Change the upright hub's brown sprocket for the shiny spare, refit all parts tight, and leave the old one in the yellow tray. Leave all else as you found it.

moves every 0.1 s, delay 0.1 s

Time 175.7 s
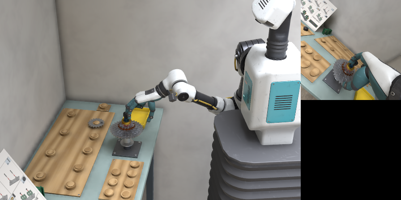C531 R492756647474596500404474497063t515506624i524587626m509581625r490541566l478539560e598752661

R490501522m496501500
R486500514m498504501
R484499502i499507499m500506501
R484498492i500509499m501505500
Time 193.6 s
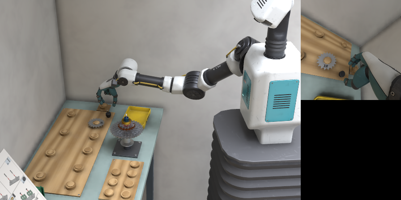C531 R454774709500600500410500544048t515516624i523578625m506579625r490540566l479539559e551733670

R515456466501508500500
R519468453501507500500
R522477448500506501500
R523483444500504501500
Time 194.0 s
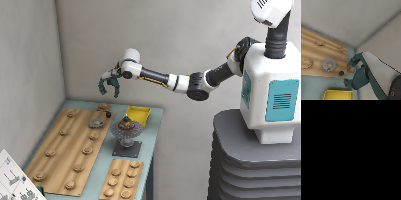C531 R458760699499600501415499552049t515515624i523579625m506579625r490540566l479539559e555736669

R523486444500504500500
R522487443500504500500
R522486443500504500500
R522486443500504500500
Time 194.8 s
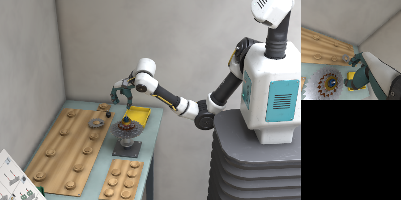C531 R475749655496600503422495562049t515515624i523579625m506579625r490540566l479539559e559751629

R508512478500501500500
R504520491
R502522497
R501522499
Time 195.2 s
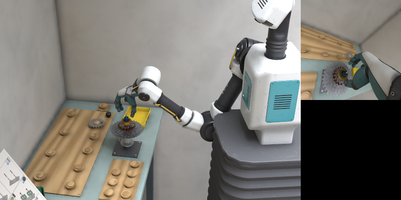C531 R478753648496600503423495564049t515515624i523579625m506579625r490540566l479539559e562752622

R500520498
R501513498
hold
hold
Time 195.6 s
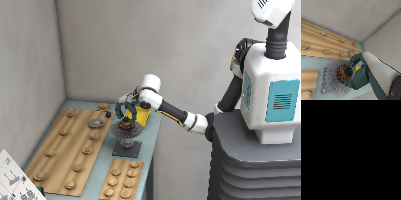C531 R478761648497600503423496564049t515515624i523579625m506579625r490540566l479539559e567754622

hold
R500498500t500506500i500495500m500495500
R499498499
hold
Rt500504500i500496500m500495500
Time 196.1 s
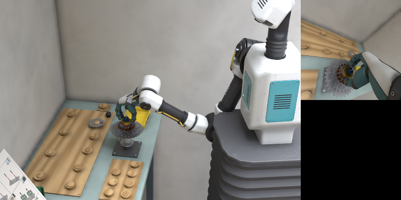C531 R478761648497600503423495563041t515519624i523575625m506575625r490540566l479539559e567754622

Rt500499500i500496500
Ri500496500m500495500
Ri500496500m500495500
Rt501507499i500498499m500498499
Rt502521496i499492498m500492497r500501498l500500498
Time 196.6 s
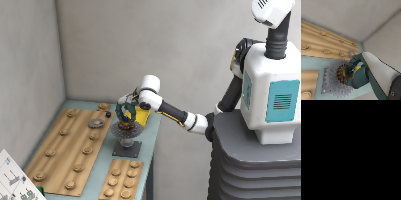C531 R478761648496600503423495563036t515519624i524570625m506569625r490540566l479539559e566754622

Rt503533490i498486496m500487494r500500497
Rt503535489i498484496m499484494l501500497
Rt504534488i498482495m499483493r500500497
Rr500500497l501501498
Rl500500498
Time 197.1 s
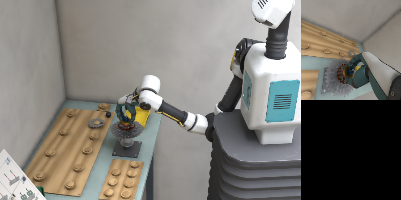C531 R478761648497600503423496563032t514523624i523569625m506569625r490540563l479539556e567754622

Rt505534488r500500497l500500498
hold
Rr500501497l500501498
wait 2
R501498500500489500500r500501498l500501498
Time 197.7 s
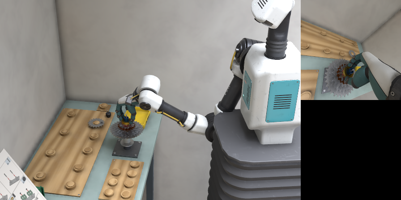C531 R478761648497600503423496563031t514523624i524569625m506569625r490541558l479541553e567754622

R501498500500477500500
R501498500500469500500
R501498499500468500500m500485495r499502499
R500498498500468500500
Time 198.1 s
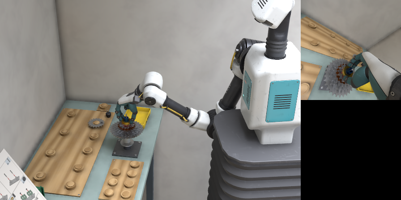C531 R478761648496600502408496540031t520523624i523570625m505566624r490542556l478542551e569755629

R500498496500468500500t495534487i499480494m500488495
R500498496499468500500
R501499496499467500500t492534488m501489495
R501498497499467501500
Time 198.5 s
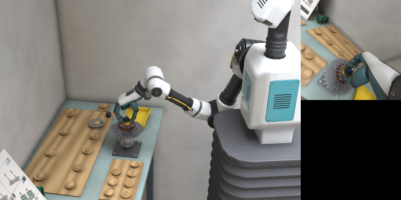C531 R478761648496600500400496500031t519523624i523570625m505567625r490543556l478542551e572754645

R501498498500468501500t499533488i498481494m500485494
R501498499499469500500
R501499499499469500500
R500498500499468500500t505533489
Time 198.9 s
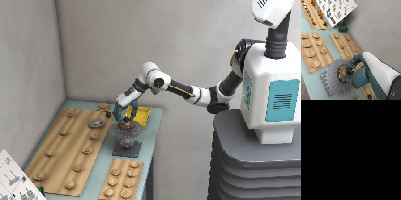C531 R478761648496600499409496459031t511523624i524569625m506569625r490543556l478542551e573748663

R500498500500468500500
R500498500500468500500
R501498499500470500500t506533488
R501498499500480500500
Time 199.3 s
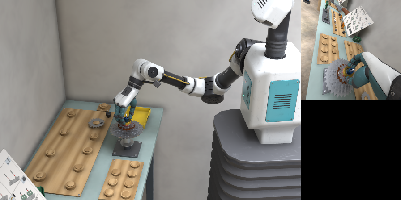C531 R478761648497600497433495426031t512523624i524569625m505569625r490543556l478542551e569741672

hold
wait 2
Rt502518496i499491498m500492498
Rt501500500i500499500m500499500
Rt500498500i500502500m500502500
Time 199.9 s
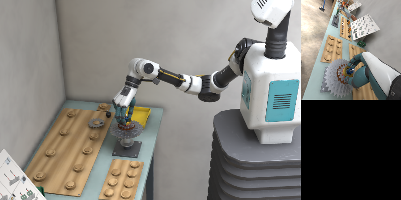C531 R478761648497600496443495418032t513523624i524570625m505569625r490543556l478542551e566739673

Rt500496500i500504500m500504500
Rt501490500i500510500m500510500r500499502l500499501
Rt502479499i500523499m500524499r501497503l501497503
Rt502475500i500525500m501527500r500499505l501498505
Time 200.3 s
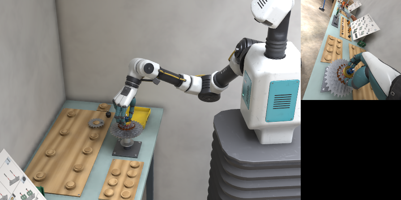C531 R478761648497600496443495418046t513515624i524577626m505576626r490542557l478541551e566739673

Rt501482500m501519500r500499504
Rr499501505l500500502
Rr500499505l500500502
hold
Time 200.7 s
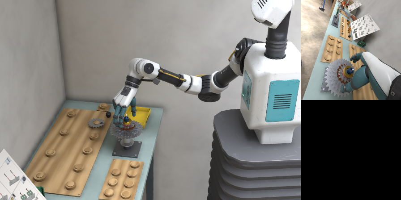C531 R478761648497600496443496418091t515494624i524599625m506599626r490541562l478539556e566739673

Rr500499503
Rl501500502
Rt500501500
R501499499500502500500
R502499500499506500500l500500501
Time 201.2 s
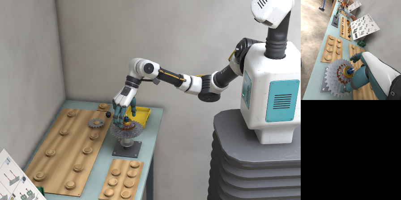C531 R478761648497600496443495418090t515494624i524599625m506599626r490540566l479539559e566739673

R504500500499510501500
R505500500498514502500
R506500499498517502500
R506500499498519502500
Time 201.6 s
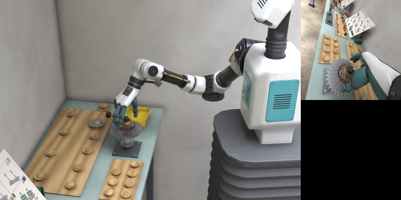C531 R479762648495600495432493427090t515495624i524599625m506599626r490540566l478539559e570739674

R506501499499520502500
R506500499499519502500
R506500499499519503500
R506500499499519503500
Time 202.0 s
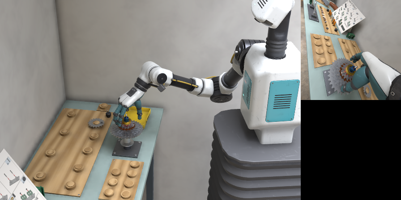C531 R481762648491599495414489449090t515495624i524599625m506599626r490540566l478539559e580742675

R506501499499520503500
R506501499499520503500
R506501499499519503500
R505501499499518502500
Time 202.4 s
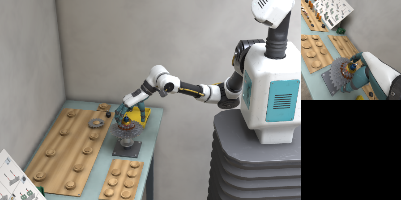C531 R483763648486599496406486470090t515495624i524599625m506599626r490540566l478539559e585746670

R504500499500516502500
R504500499500513502500
R503500499500509501500
hold
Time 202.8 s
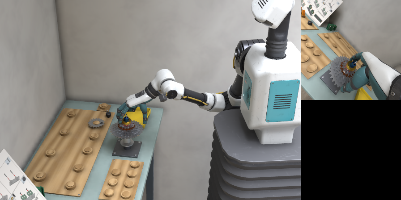C531 R484763648483598498402483491090t515495624i524599625m506599626r490540566l478539559e589752660

R500499499
R500499499501500500500
hold
hold
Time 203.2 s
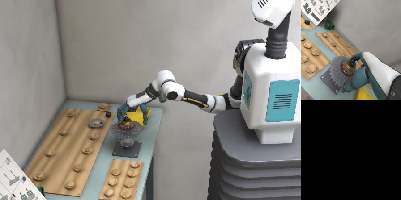C531 R484764648483599499402483492090t515495624i524600625m506599626r490540566l478539559e589752659

R502498499
R504499499
R505499499
R505499498
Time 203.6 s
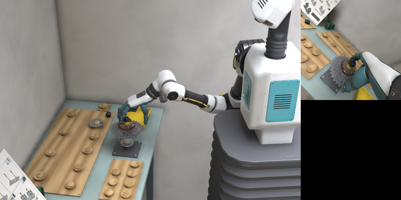C531 R485764648483598499402483492091t515495624i524601625m506600626r490540566l478539559e589752659

R507498489i499497501
R510498480i499496501m500497500
R515498477i499495501
R519498483m502491500
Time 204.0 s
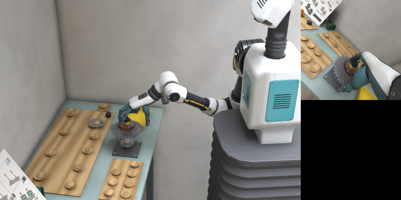C531 R487764644483599499402483492094t515495624i524600625m505607625r490540566l478539559e590754654

R521498495i501500500m501488501
R521499508i500501500m499487501
R515499520m498488501
R509499528m496490500
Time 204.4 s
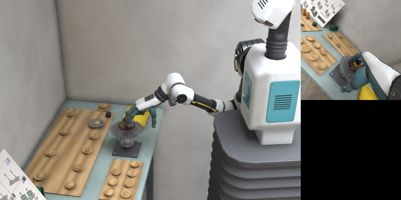C531 R494763642482598498402482491090t515495624i524599626m512600625r490540566l478539559e596755652

R500500532m493494500
R492501530m495502501
R485501523i497504499m499506500
R480500513i498507498m500507500
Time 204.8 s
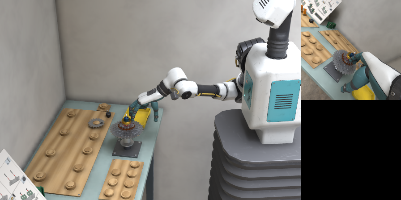C531 R494763655483598499402483491084t515495624i524592627m505594625r490540566l478539559e601740679

R479499500i499510498
R481498489i500510498
R486498479i502509498
R491497471i502507498
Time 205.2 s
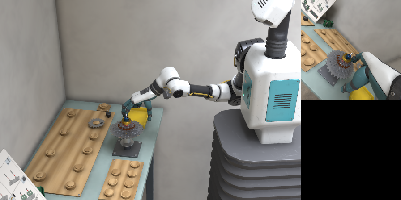C531 R487764654483599499402483493091t515495624i519602625m506599625r490540566l478539559e593747669

R499497467i505503499
R507497468i505497501
R514498475i504495501m502497500
R519498483i501495502m503492501
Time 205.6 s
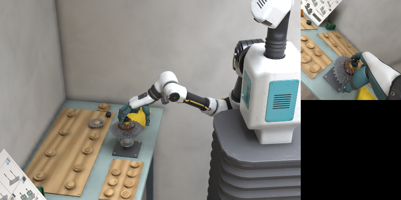C531 R488763643483599499402483492096t515495624i524603624m505608624r490540566l478539559e591756650

R521498496i499496501m502489501
R520499508m500487501
R515499519m499487501
R509499527m497488501
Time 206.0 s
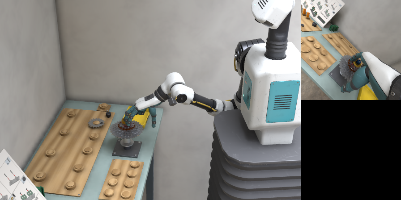C531 R495763643482598498402482491089t515495624i524599625m513600624r490540566l478539559e598753657

R501500532m493492501
R493502532m492498502
R485501524m496504501
R480501514i498506499m499506500
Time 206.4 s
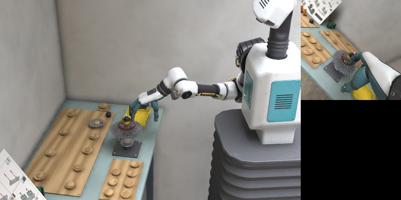C531 R495763654482598499402482491083t515495624i525593626m506592626r490540566l478539559e601742676

R478499500i499509499m501506499
R480498489i500508498m501504499
R486497478i501506499
R492497472i502506498
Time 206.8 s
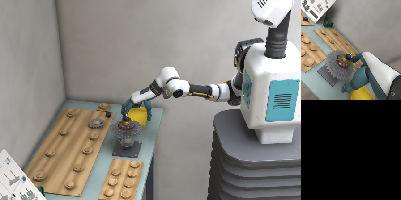C531 R488763655483599499402483493089t515495624i520599625m506599625r490540566l478539559e595744674

R500497467
R507498469i503497501
R514499475i504495502
R519498484i502495502m503492501
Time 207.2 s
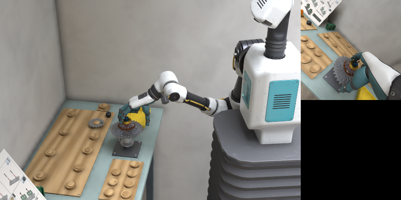C531 R487763644483599499402483493096t515495624i523604624m505607624r490540566l478539559e590754654

R522498496m502489501
R521498508m500488501
R515499519m498488501
R509499527m496490501
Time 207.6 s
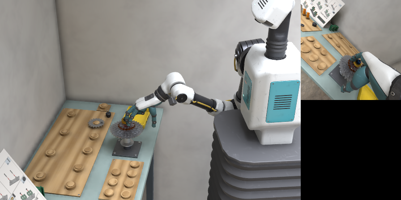C531 R494763643483598498402482491090t515495624i524600626m512601625r490540566l478539559e596755652

R500500531m492494501
R492501531m493501501
R485501523m498505500
R480501514i497508498m500506500
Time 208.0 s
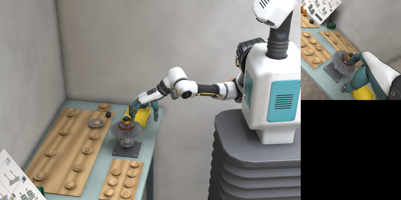C531 R495762654482598499402482491083t515495624i525593627m505593626r490540566l478539559e601742676

R479499501i497510497
R480498490i499511497m501503500
R486498479i501510497
R491497471i502509498
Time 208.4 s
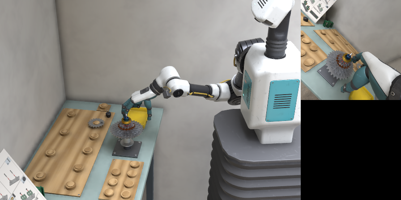C531 R488763655483599499402483492089t515495624i520598625m506599626r490540566l478539559e595744674

R500497467i502504499
R507497468i502498501
R514499476i503495502
R519498484i502494502m502491500
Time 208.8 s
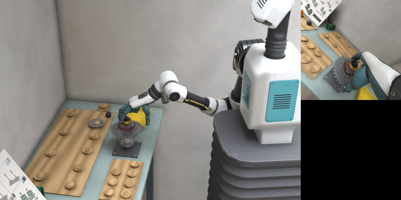C531 R488763643483599499402483492096t515495624i522604624m506607625r490540566l478539559e591756650

R521498497m501489500
R520499508m499490501
R514499520m498493500
R508500526
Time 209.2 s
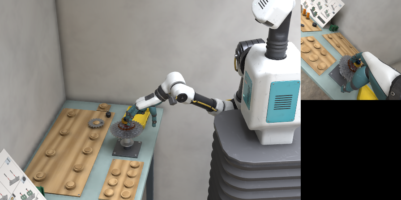C531 R494762643482598499402482491088t515495624i524600625m510595625r490540566l478539559e596755653

R499500530m497502500
R492500527m497505501
R485500520i499505499m499505501
R481499511i500508498
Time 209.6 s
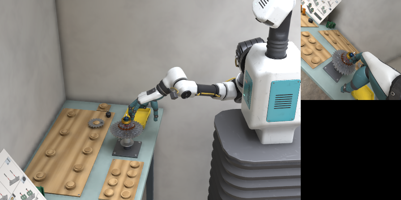C531 R495763654483598499402483492085t515495624i523593627m506596625r490540566l478539559e601742676

R480498500i501508498
R481498490i502507498
R486498479i502505499m500501500
R491498473i503502500
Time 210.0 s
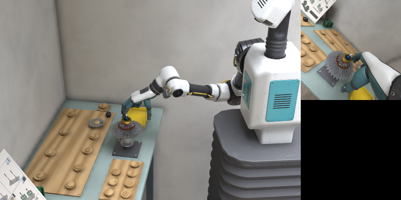C531 R487763654483599499402483493092t515495624i522605624m506599626r490540566l478539559e593747669

R493498478i504497501
R493498488i502494502
Ri500495501
Ri499497501
